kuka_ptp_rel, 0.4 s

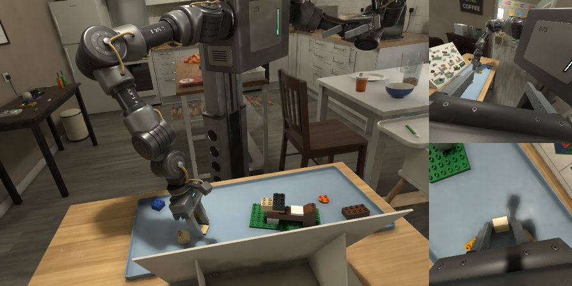R joints 66 89 -124 101 -17 -3 -111, 292 -583 22, 26 13 -96, 43 -90 0, 42. L joints 60 33 -39 115 -67 43 -119, 377 52 438, -51 -83 -22, -84 54 -6, 110. Torso joints 834. Camera 743 -934 568, -64 62 -46, 73 68 -10

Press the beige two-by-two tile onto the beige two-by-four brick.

R: PTP_REL {A1 -0.25, A2 -0.51, A3 -0.12, A4 -0.46, A5 0.26, A6 -0.05, A7 0.16}
L: PTP_REL {A1 0.12, A2 -0.13, A3 -0.17, A4 -0.33, A5 -0.10, A6 0.02, A7 -0.19}
